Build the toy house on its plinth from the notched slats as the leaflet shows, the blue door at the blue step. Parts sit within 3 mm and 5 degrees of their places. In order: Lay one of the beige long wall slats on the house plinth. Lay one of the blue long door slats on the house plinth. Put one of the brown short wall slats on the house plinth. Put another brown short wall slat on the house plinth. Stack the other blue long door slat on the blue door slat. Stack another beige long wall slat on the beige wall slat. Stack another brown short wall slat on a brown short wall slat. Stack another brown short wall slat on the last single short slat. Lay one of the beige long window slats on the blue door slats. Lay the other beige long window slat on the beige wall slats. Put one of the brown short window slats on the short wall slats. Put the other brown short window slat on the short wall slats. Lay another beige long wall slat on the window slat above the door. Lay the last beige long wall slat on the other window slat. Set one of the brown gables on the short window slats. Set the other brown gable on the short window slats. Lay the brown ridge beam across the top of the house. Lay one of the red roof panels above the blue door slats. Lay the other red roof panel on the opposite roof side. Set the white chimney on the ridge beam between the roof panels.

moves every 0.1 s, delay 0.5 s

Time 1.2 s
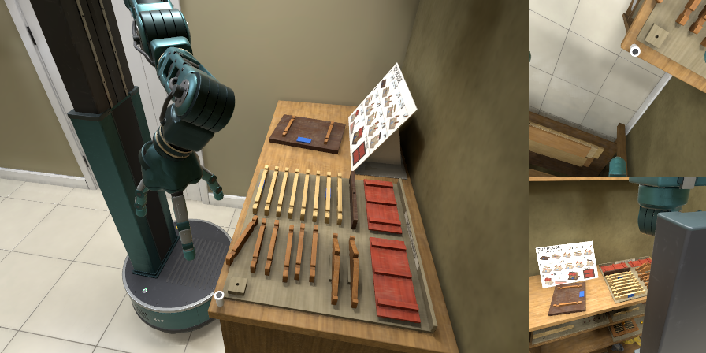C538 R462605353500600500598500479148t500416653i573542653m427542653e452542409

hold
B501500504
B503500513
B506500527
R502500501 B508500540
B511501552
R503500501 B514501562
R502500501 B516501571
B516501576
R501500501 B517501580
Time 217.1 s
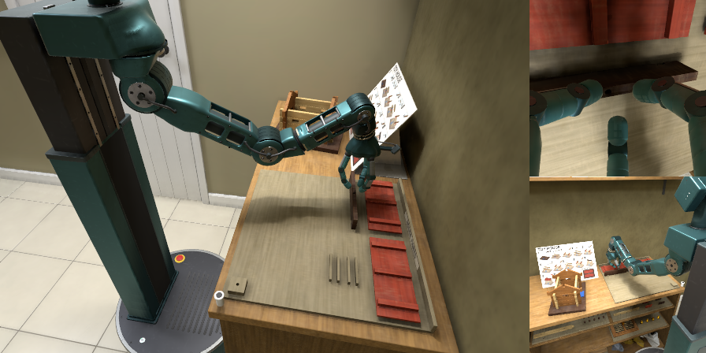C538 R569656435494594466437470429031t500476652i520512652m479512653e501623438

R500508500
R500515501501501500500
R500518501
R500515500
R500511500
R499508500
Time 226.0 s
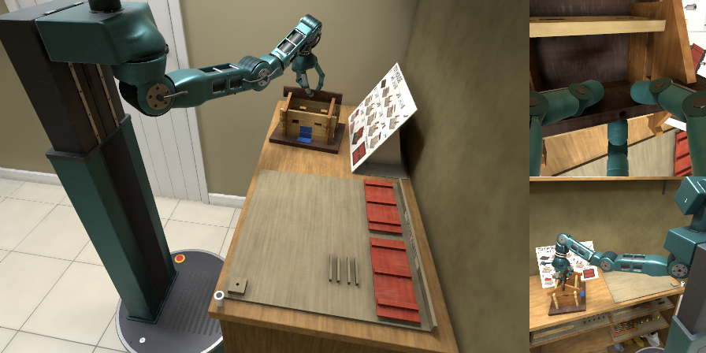C538 R545626543534594494562473426028t500477652i519511652m481511651e491589491

hold
hold
Rt500498501i502501501m498501501
Rt500485505i513508504m487508504
Rt500466506i532518505m468518505
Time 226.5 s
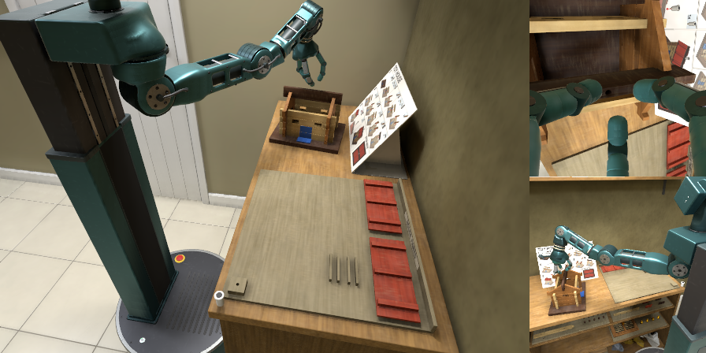C538 R545615543534594494562473426031t500476652i521512652m479512652e492580491

Rt500454501i544525500m456525500
Rt500459496i539522496m461522496
Rt500472494
Rt500486496m490506496
Rt500494498
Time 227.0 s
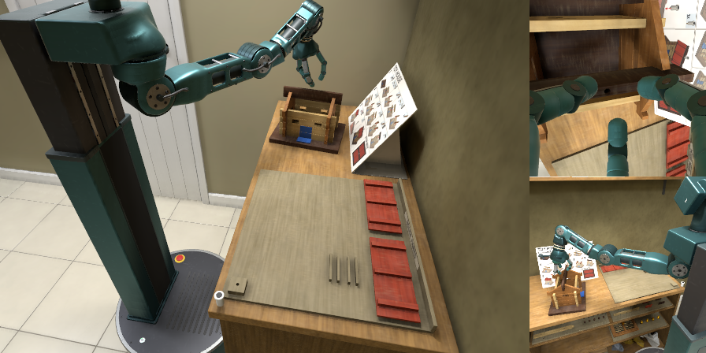C538 R546615543534594494562473426063t500459657i534520657m466520657e492580491

hold
Rt500501500
R501497496501501501500t500512500i496498500m504498500
R504491489502505501500t500514500i491495499m509495500
R509486477505511501500t500511500i491495500m510494500
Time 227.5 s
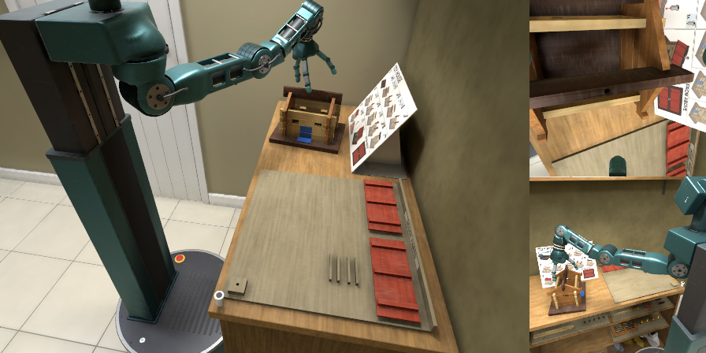C538 R546616543534594494562473426148t500415652i572542653m428542653e492581491

R513486466508518501500t500507500i491495500m510494500
R517490455511523501500t500505500i490494500m510494500
R520494447513526501500t500505500i490495500m510494500
R522498442511528503500t500505500i491495500m510494500
R524500439506528506500t500506500i490494500m510494500
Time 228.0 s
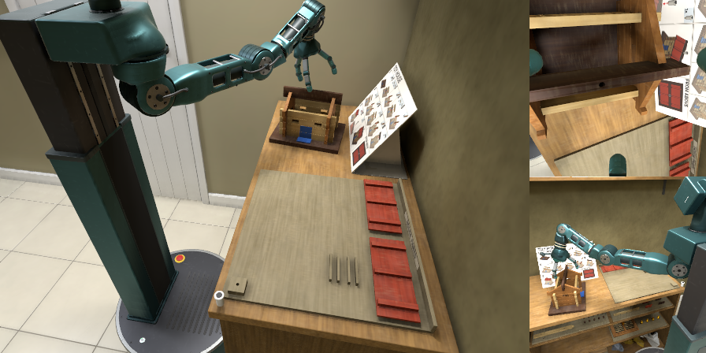C538 R547612539532594495557476421130t500428652i564537653m436537653e494583489

R525501438503529508500t500507500i490494500m510494500
R525502437504530508500t500508500i490494500m510494500
R524503437506531506500t500508500i490494498m510494496
R524503436507531504500t500508500i490494493m510494491
R524502436506531504500t500508500i490494488m510494487
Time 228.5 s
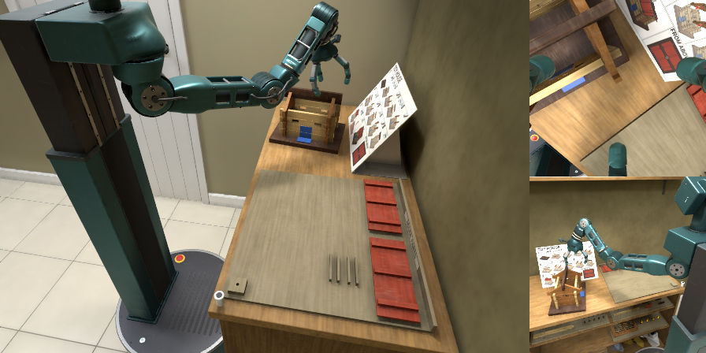C538 R557610512526596499516494401103t500437653i551529653m451528653e503598473

R525502437505532504500t500510498i489494486m510494488
R525502437504532505500t500512493i490494491m510494493
R524502437504532505500t500512489i491495495m508495496
R522512442503529504500t500512487i498499499m502499499
R517533454502523503500t500511490i497498499m503498499
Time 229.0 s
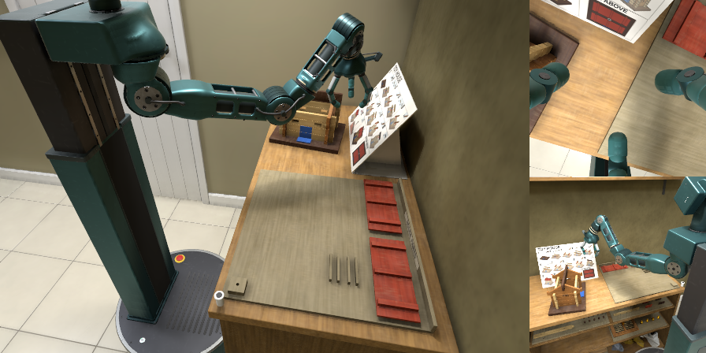C538 R570611479514599498462503408068t500449653i534519646m468519644e509601453

R513552467501517502500t500509495
R511561474500514502500t500506499m502499500
R510563475500512502500t500495503i498499499m502499499
R509562476500512501500t500496501i494497497m505497497
R508559477500511501500t500503499i499500500m500500501
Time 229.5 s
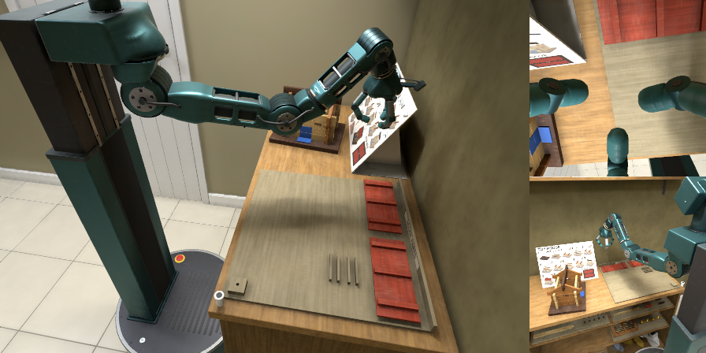C538 R581617449504600500421504439040t500469638i524514637m477513637e512600437

R507553481500510501500m499501501
R506544485500508501500
R504532491
R502520496500502499500
hold
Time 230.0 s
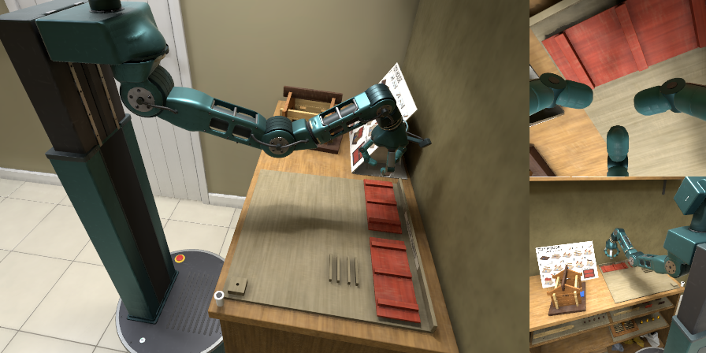C538 R586648436500600500409501459032t500471638i519511635m481511635e508612431

hold
hold
hold
R501506501499500500500
R501512502
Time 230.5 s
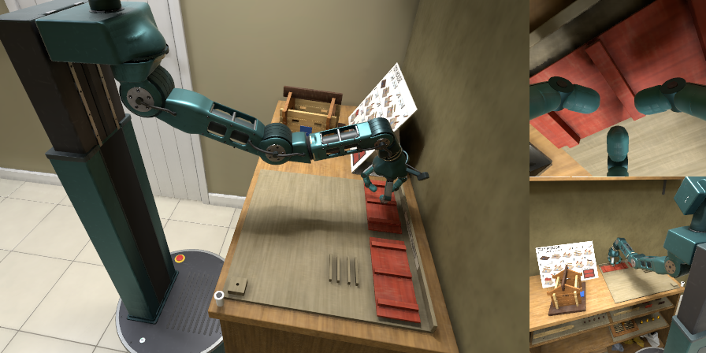C538 R588664432499600501406500467032t500475637i521512636m479512636e506615429

R500515502499499500500
R500514501
R500511500
R500507500
hold
R500501500
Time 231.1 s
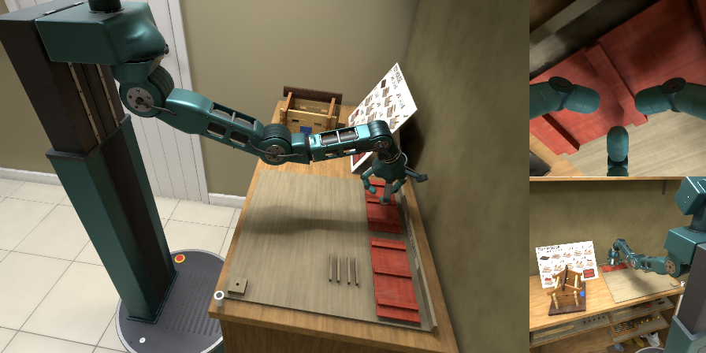C538 R588666432500600500406500467032t500475637i521512636m479512636e506616430

hold
hold
Rt500502500i498499500m502499500
Rt500508500i496498500m504498500
Rt500507500
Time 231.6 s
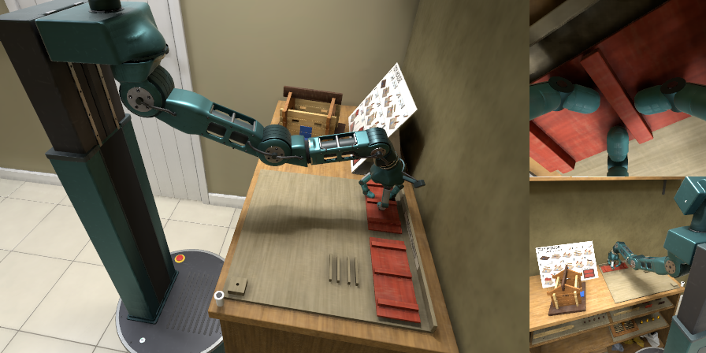C538 R588671433500600499406500466032t500475637i521512636m479512636e506616430

Rt500504500i496498500m504498500
Rt500503500i501501500m504498500
Rt500503500m504498500
Rt500501498i496497498m503498498
Rt500503496i491495495m506497495
hold
Rt500503498i491495495m506497496
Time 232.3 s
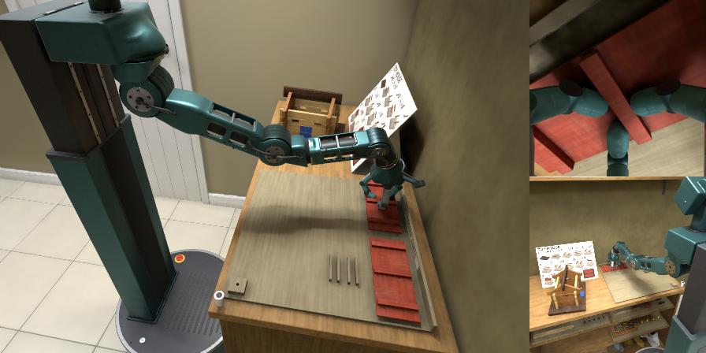C538 R588671432500600499406500466021t500482637i517510636m484510636e506616430

Rt500504497i490494494m507496495
hold
hold
hold
hold
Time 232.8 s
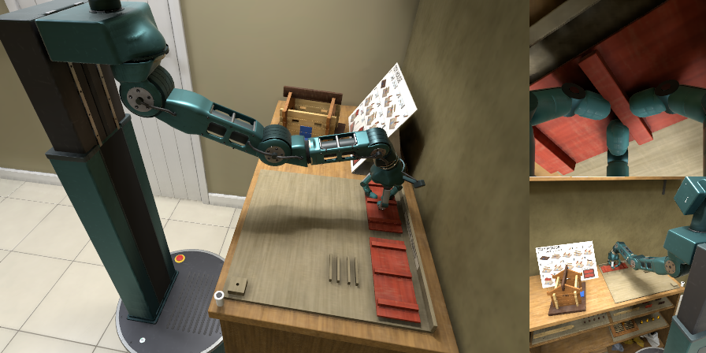C538 R588671433500600499406500466016t500485634i517510636m487507635e506616430

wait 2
R500496500
R500492500
R500487500
R500483500
R500481500i489494493
R500484500t500505497i488493492m508495494
R499491500t500506496i486492491m509495493
Ri486492490m510494492
hold
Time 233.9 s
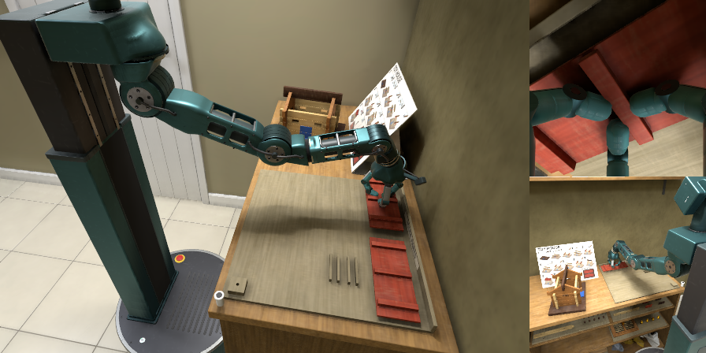C538 R589666433500600499406500466016t500485634i517510636m487507635e506615430

R500500500
R500498500
R500490500
R499481501
R499469503501499500500
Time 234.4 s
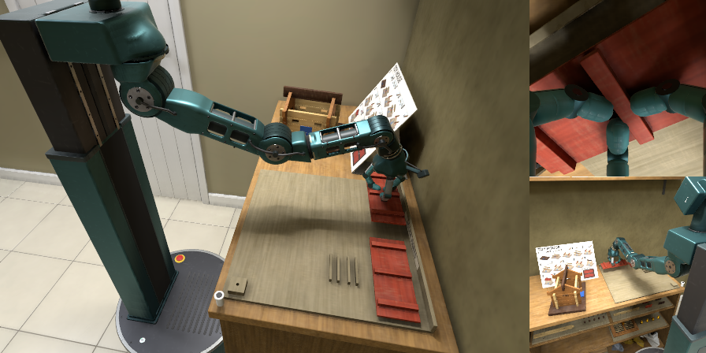C538 R588662433500600499406500466015t500487634i517510636m489507634e507615430

R498460504501498500500
R498452504
R497449505500498500500
R497447505501498500500
R497447505501498500500
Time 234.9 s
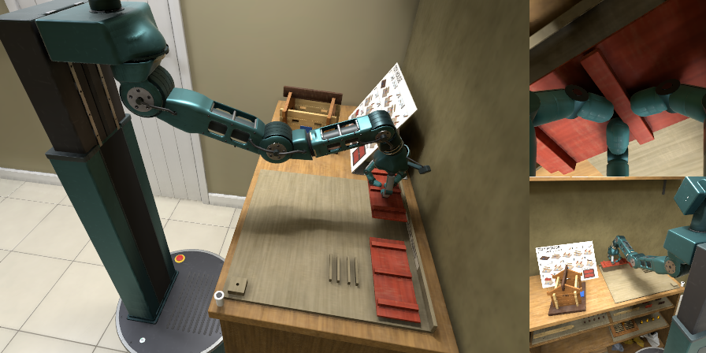C538 R588655433500600500406500466014t500487633i518510636m489507634e507613430

R497447505501498500500
R497447506501497500500
R495450509501496500500
R492457514502494499500
R486474526504489498500
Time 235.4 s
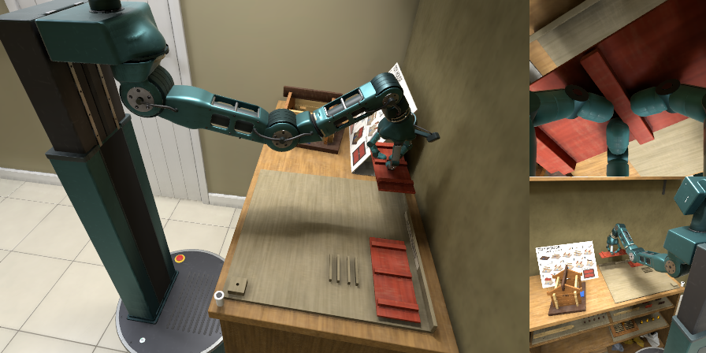C538 R587629435501600501407501462014t500487633i518510636m489507634e511602430

R480490539506483497500
R476502546506480497500
R475505547506480496500
R475506547506480496500
R475505546506480495500
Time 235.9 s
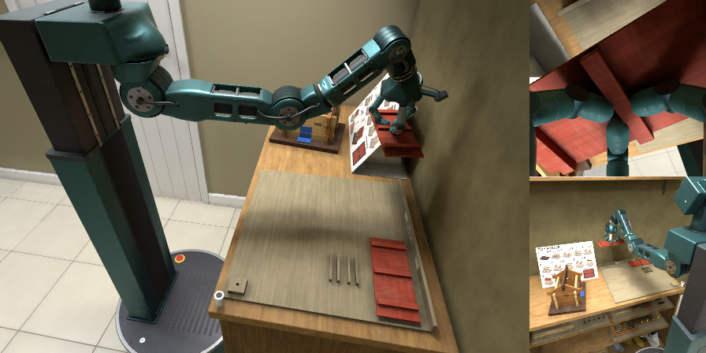C538 R583607442502600505412504453014t500487633i518510636m489507634e514590432

R475505546506480495500
R475506547506480494500
R476506546506480494500
R476505546506480493500
R475505546506481493500
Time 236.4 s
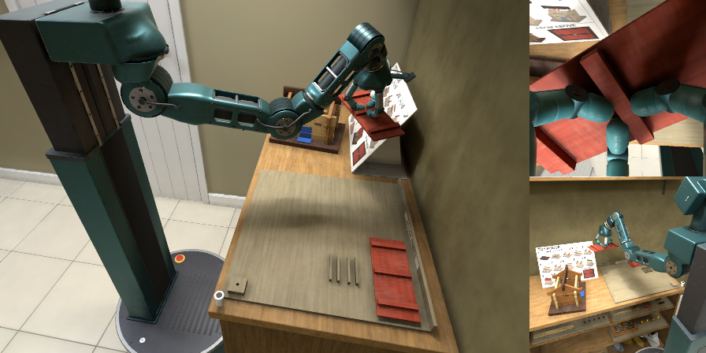C538 R571608466507598516434517427014t500487633i518510636m489507634e511603440

R475505546506481492500
R475505546505481491500
R476505546505481491500
R476506546505482491500
R476508545504482490500
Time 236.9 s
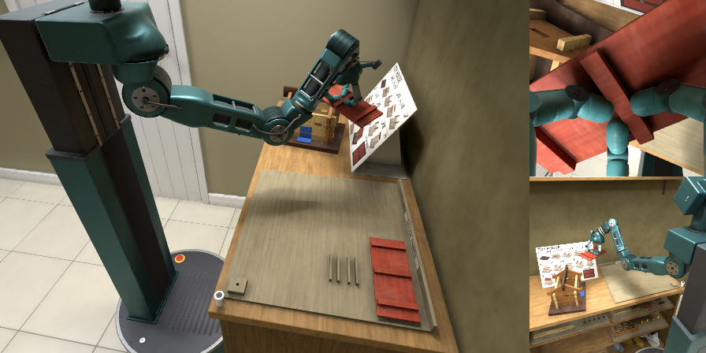C538 R558611490511595529466531411014t500487633i518510636m489506634e506613449

R476512544504483490500
R478517541504484491500
R485525528503489493500
R492530514502494496500
R498527504
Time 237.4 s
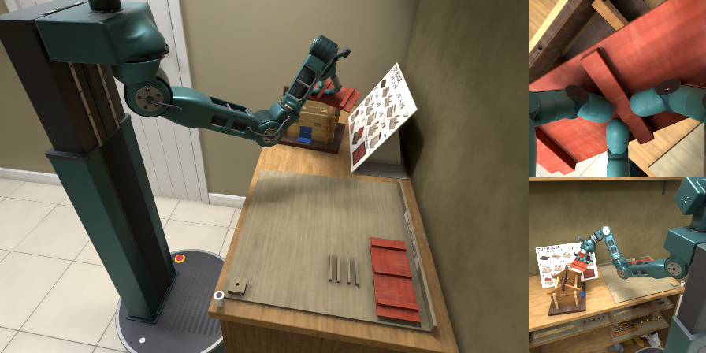C538 R545614514515590541503541409014t500487633i518510636m489506634e499621460

R500520500
R500510499
hold
hold
hold
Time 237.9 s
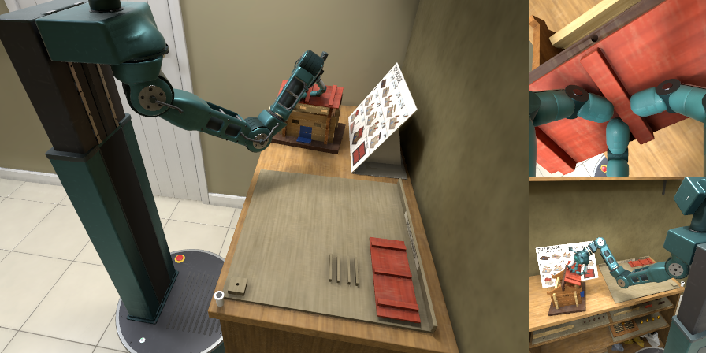C538 R539627527517587547522543413014t500487633i518510636m489506634e490630464

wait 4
R500503501
R501507502500500499500
R501510503
R501509503
R500508502
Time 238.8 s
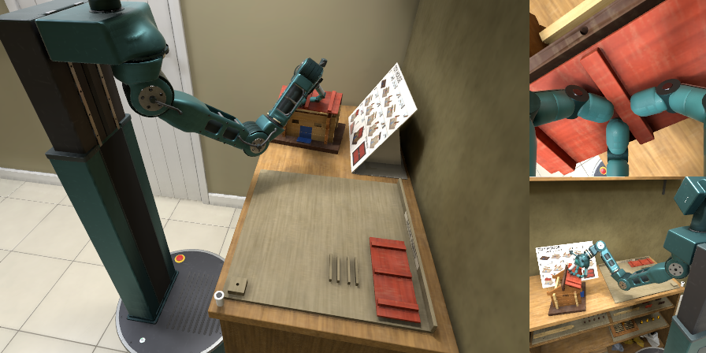C538 R539629527517587547522543413014t500487633i518510636m489506634e489632463

R500507501
R501505501
R501504501
hold
hold
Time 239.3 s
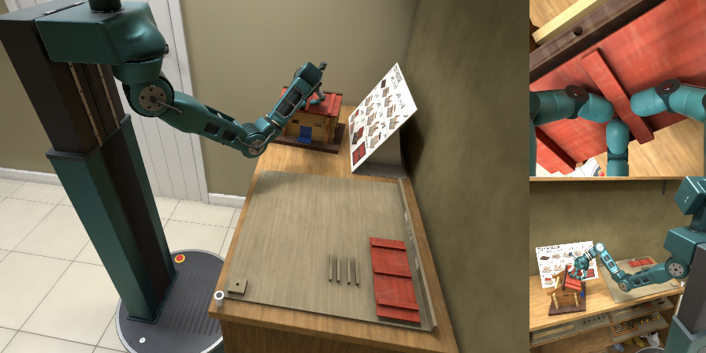C538 R539633528517587547522543413014t500487633i518510636m489506634e488633463

hold
Rt500503498i486492491m507496494
Rt500497500i493496495m500500498
Rt500491503i501500499m493504502
Rt500489504i503502500m490506503
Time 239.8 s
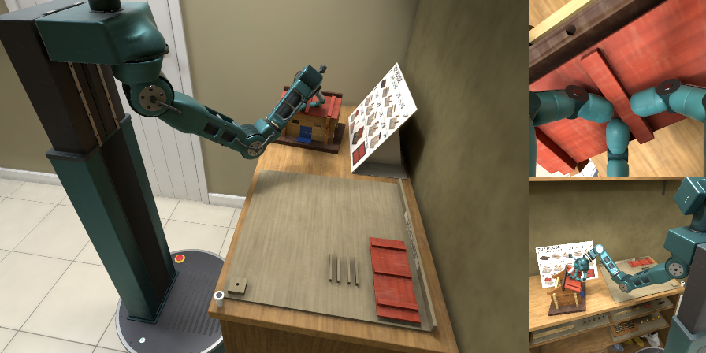C538 R539635529517586547522543413014t500487633i518510636m489506634e487634463

Rt500491503i504502501m490506503
R500500500t500496501
Rm498501501
hold
Rm501499500
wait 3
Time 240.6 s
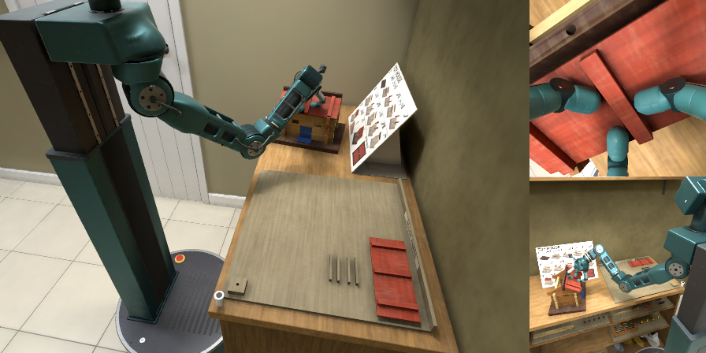C538 R539635529517586547522543413033t500475637i521512637m478513637e487634463

R500489500
R500476499
R501460497500501500500
R502455490500502502500
R507465470499507505500
R512483449498512508500
R515500436497514509500
R515508434497514509500
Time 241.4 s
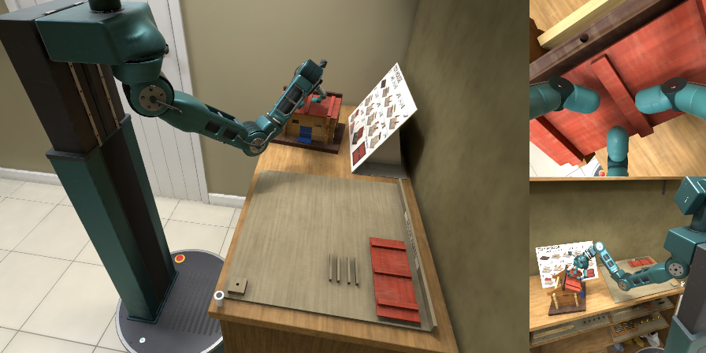C538 R540627528517587547522543413032t500475637i521512637m479512637e491630464

R514512435496515509500
R514513436496515509500
R515513436496515508500
R515513436496515508500
R514513436496515508500
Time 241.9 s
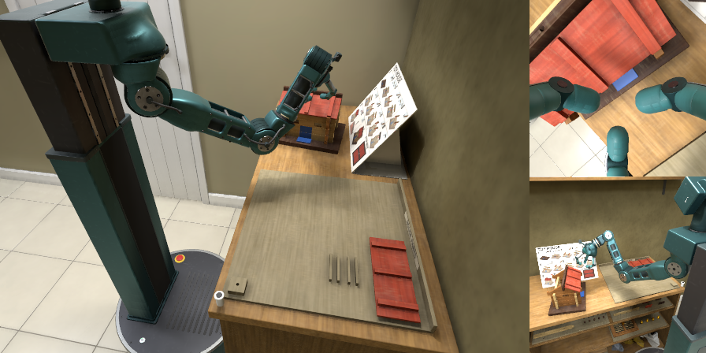C538 R545619504515590541500542409032t500475637i521512637m479512637e497626453

R514513436496515507500
R515513436495516507500
R515513436495516507500
R515513436495516506500
R515513435495516505500
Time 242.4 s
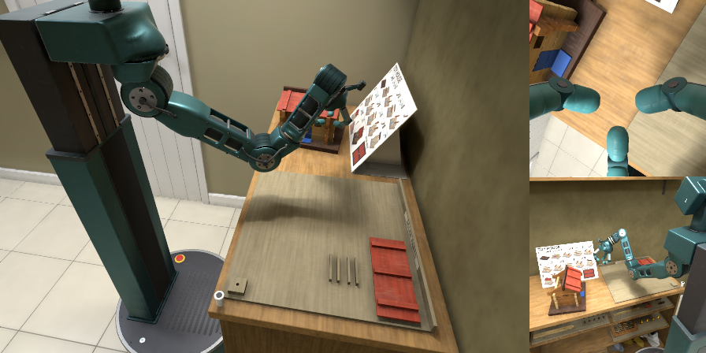C538 R553626470511594532470534411032t500475637i521512637m479512637e499628435

R514513436495516505500
R514513436495516505500
R515513436494516505500
R515513435494516504500
R515512436494516503500
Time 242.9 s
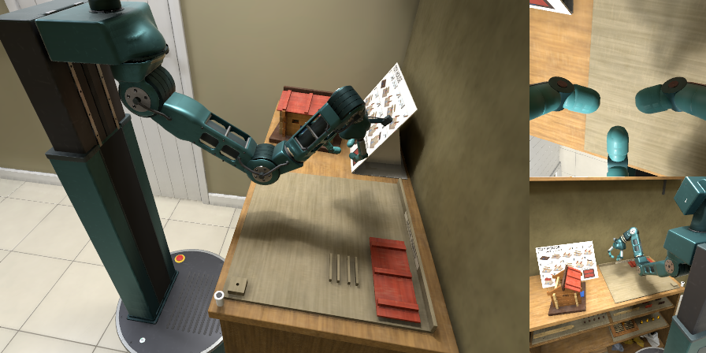C538 R561633437507597522442522421032t500475637i521512637m479512637e499626419

R515513436494516503500
R515514436494516503500
R514515438494516503500
R513516445494515502500
R512517454495512501500
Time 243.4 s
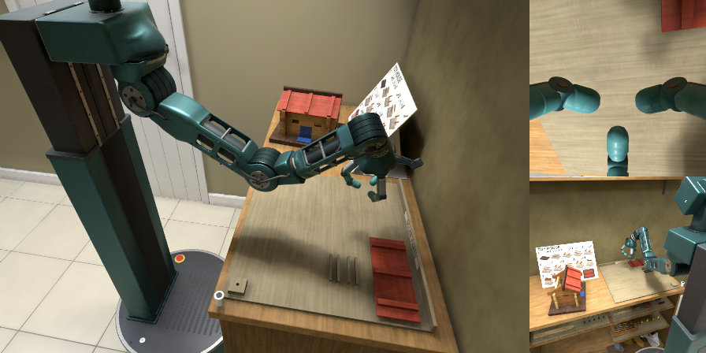C538 R568640403503599512421510440032t500475637i521512637m479512637e500618406

R508516468496508500500
R505514480497505499500
R504509492
R503503497499501499500
hold
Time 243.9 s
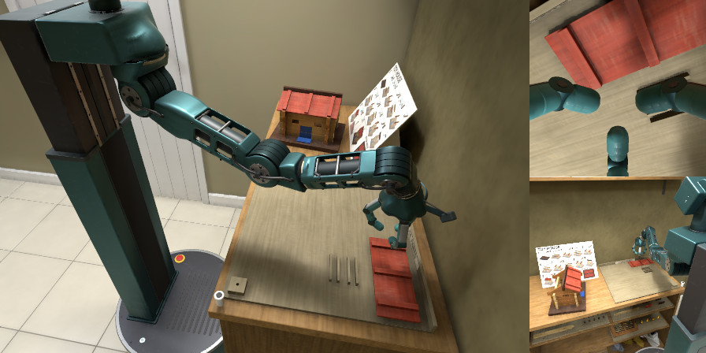C538 R575648373499600503407500462032t500475637i521512637m479512637e502603395

hold
hold
hold
R500501501
hold
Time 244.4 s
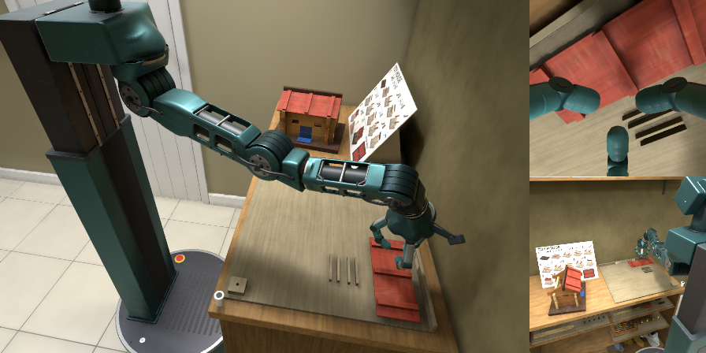C538 R576652368500600501406500467032t500475637i521512637m479512637e502599393

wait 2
R501502500e501502500
R501509500e501509500
R500517501e500517500
R500523500e500521501
R500523500e500522500
R500520500e500521500
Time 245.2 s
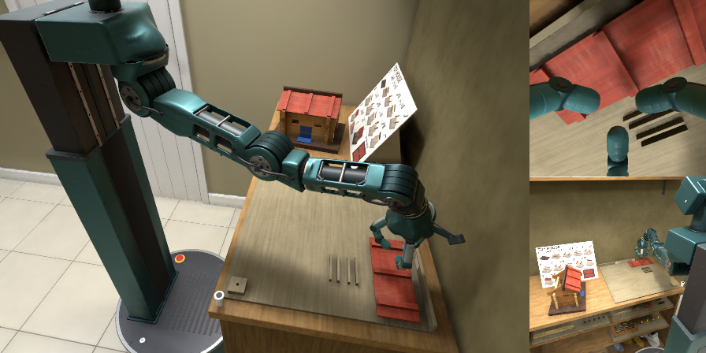C538 R576652368500600500406500467032t500475637i521512637m479512637e502600393

R500510500e500513500
hold
hold
hold
hold
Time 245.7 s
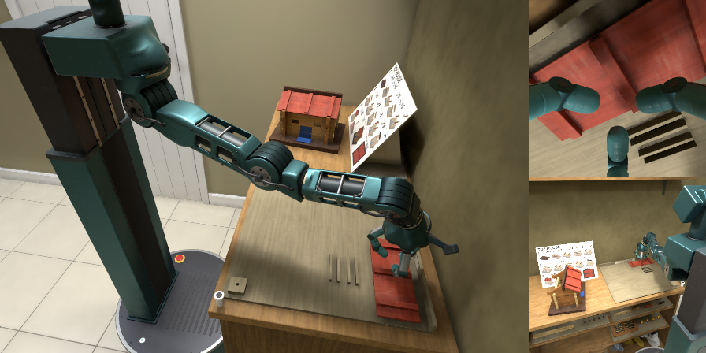C538 R576662368500600500406500467032t500475637i521512637m479512637e502610393

R501507501
R501512501
R501515501
R500514500
R500510500
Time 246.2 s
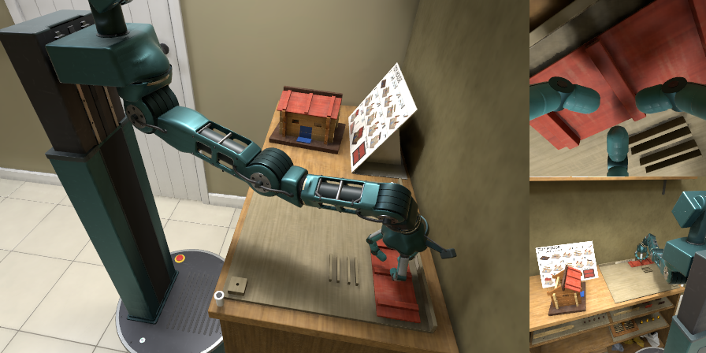C538 R576663368500600500406500467032t500475637i521512637m479512637e502611393

R500507500
hold
R500501500
hold
hold
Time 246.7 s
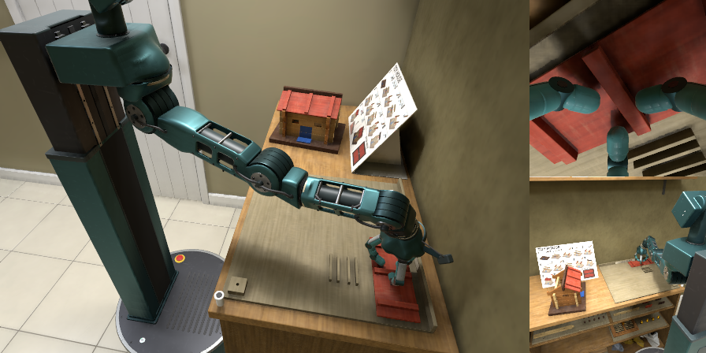C538 R577669368500600500406500467032t500475637i521512637m479512637e502611394

Rt500503500i497499500m503498500
Rt500505500i496497500m505497500
Rt500505500
Rt500504500i495497500m505497500
Rt500503500i499500500m504498500
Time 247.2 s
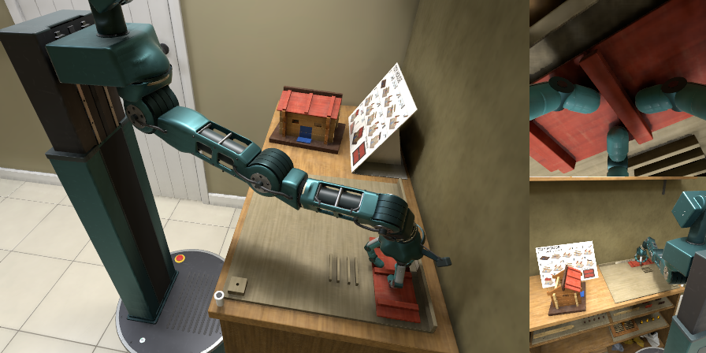C538 R577671368500600500406500467032t500475637i521512637m479512637e502611394

Rt500503500
Rt500501499i497498498m503498498
Rt500504496i491495494m507496494
Rt500506495i488493492m510494492
Rt500505496
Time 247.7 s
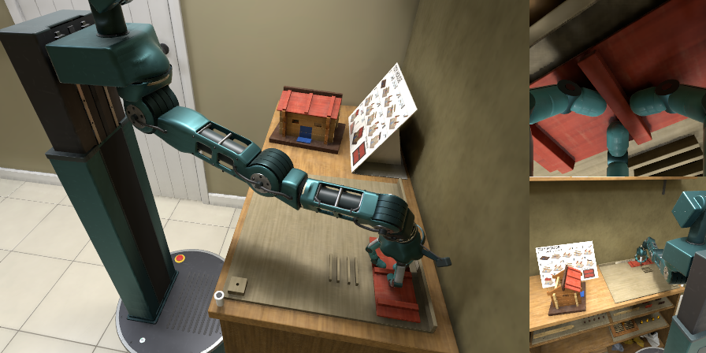C538 R577671368500600500406500467020t500482637i517510637m485508637e502611394

hold
Rt500503498
hold
hold
hold
hold
